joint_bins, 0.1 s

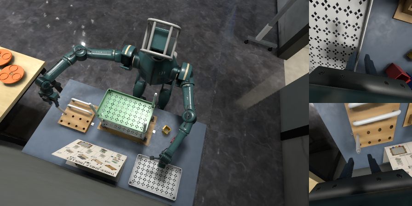R joints 117 68 -123 57 107 -74 -15, 513 -600 866, 26 1 -97, -1 100 1, 42. L joints 89 21 -118 42 -68 71 -73, 624 255 708, 0 -1 -100, -100 1 0, 26. Torso joints 246. Base. Camera 763 111 1949, -42 -3 -91, -30 95 10

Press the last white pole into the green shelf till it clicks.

116 129 133 128 127 135 128 97 128 128 128 128 128 128 128 59 128 128 128 128
